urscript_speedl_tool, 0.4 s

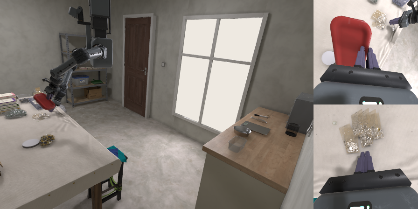R -1055 773 1676, -38 82 -43, -75 0 67, 2. L -869 518 1383, -50 84 22, 40 0 92, 11. Base. Camera 814, 3 34 94, 100 -8 0

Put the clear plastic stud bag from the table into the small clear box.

speedl(in_tool([0.113, -0.024, -0.161, 0.06, 0.00, -0.09]), a=5) # right
rq_move(255) # right
speedl(in_tool([0.000, 0.000, 0.000, 0.00, 0.00, 0.00]), a=5) # left
rq_move(254) # left
set_base([0.000, 0.000, 0.000])
